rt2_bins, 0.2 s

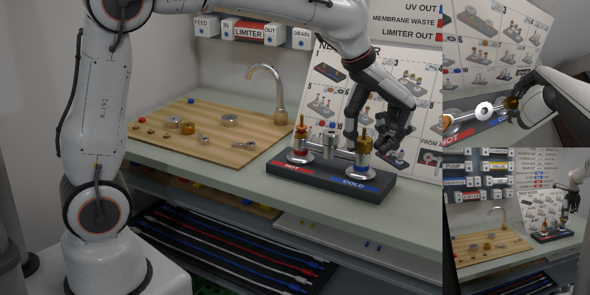R 600 -210 115, -14 9 -99, 85 -50 -17, 45, tips 20 33 177, 33 100 178, 9 100 178, -14 57 94, -31 55 85. Base. Camera -274 -738 587, 59 68 -43, 74 -67 -4

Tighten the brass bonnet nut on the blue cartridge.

0 130 134 128 128 128 128 171 128 129 128 128 128 128 128 128 128 128 128 128 128 128 128 128 128 128
